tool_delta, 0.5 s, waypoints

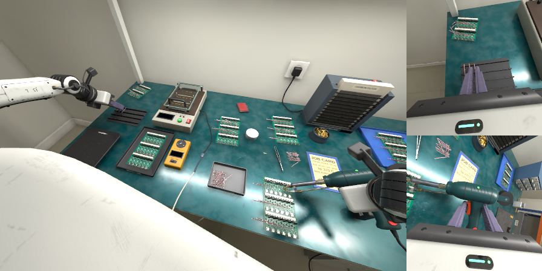R 435 396 133, 59 76 27, 80 -60 -5, 46. L -423 476 589, 13 82 56, 97 0 -23, 7. Base. Head 27 50. Camera 519, 0 76 64, 100 0 0

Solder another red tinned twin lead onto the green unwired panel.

R500500499500500500494 L500501509500500500502 B500500500 E499500
